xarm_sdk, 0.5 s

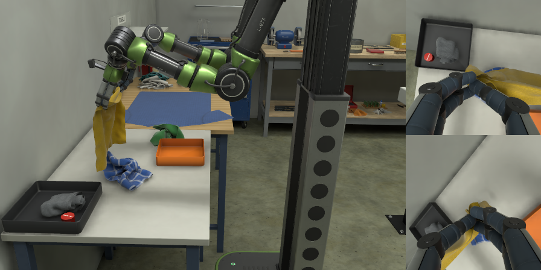R 631 -101 329, 40 0 -92, -63 -73 -27, 0, tips 0 -5 145, 12 4 146, -12 5 147. L 632 120 328, 40 0 -92, -1 -100 0, 0, tips 0 3 143, 12 -5 145, -12 -3 147. Base. Camera 300 1297 686, 0 -93 -37, -100 -1 1
right.set_servo_cartesian([631.4, -100.6, 328.7, -163.3, -17.0, -45.9])
right.set_gripper_position(0)
right.move_thumb(0.0, -5.0, 144.8)
right.move_index(11.5, 4.1, 146.4)
right.move_middle(-11.5, 5.1, 147.0)
left.set_servo_cartesian([632.2, 120.5, 328.5, -179.9, -23.5, -0.4])
left.set_gripper_position(0)
left.move_thumb(0.0, 3.2, 143.4)
left.move_index(11.5, -4.7, 145.4)
left.move_middle(-11.5, -3.1, 146.6)
base.move(0.0, 0.0, 0.0)

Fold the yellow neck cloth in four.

right.set_servo_cartesian([660.3, -130.6, 287.3, -164.2, -15.6, -46.8])
right.set_gripper_position(2)
right.move_thumb(0.0, 14.4, 133.8)
right.move_index(11.5, -12.4, 138.2)
right.move_middle(-11.5, -11.7, 138.1)
left.set_servo_cartesian([661.0, 91.1, 286.7, -178.2, -22.1, -4.8])
left.move_thumb(0.0, -13.9, 133.6)
left.move_index(11.5, 8.5, 138.7)
left.move_middle(-11.5, 13.2, 138.4)
